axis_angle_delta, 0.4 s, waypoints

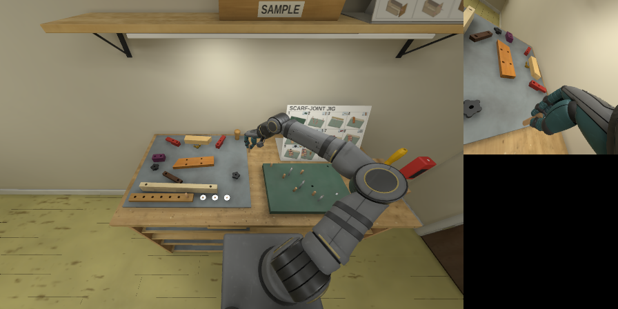R 536 72 1015, 0 0 -100, 74 67 0, 1, tips 13 32 104, 20 45 105, 5 45 105. Base. Head 0 49. Camera 18 158 1543, 66 0 -75, 0 -100 0

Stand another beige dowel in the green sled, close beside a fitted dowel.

position: -6.7 -17.2 0.0; rotation: -0.01 0.01 -1.00 18.5; gripper: 0.1; thumb: 0.1 0.9 -0.3; index: -0.1 -0.5 -0.2; middle: 0.0 -0.3 -0.2
base: 0.0 0.0 0.0
